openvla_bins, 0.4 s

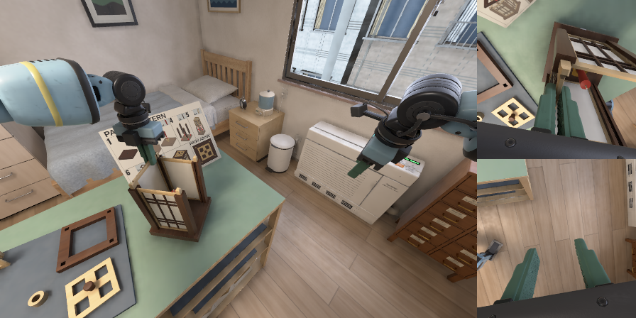R 318 21 466, 0 56 83, 69 -60 41, 44. L -266 4 529, 0 81 59, 99 9 -12, 5. Base. Camera 607, 0 -75 -66

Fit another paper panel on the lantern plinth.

128 128 128 128 128 128 102 128 138 137 128 128 128 0 128 128 128
